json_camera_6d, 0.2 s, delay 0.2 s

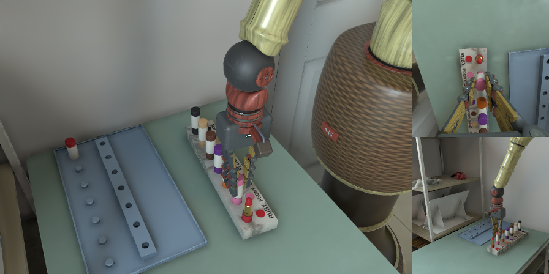R 68 92 803, 0 74 67, -93 25 -27, 21. Base. Camera 1480, 0 -74 -67
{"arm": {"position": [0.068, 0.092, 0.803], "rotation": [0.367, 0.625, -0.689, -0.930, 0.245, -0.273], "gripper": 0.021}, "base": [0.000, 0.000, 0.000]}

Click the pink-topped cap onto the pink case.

{"arm": {"position": [0.068, 0.093, 0.805], "rotation": [0.367, 0.625, -0.689, -0.930, 0.244, -0.274], "gripper": 0.000}, "base": [0.000, 0.000, 0.000]}
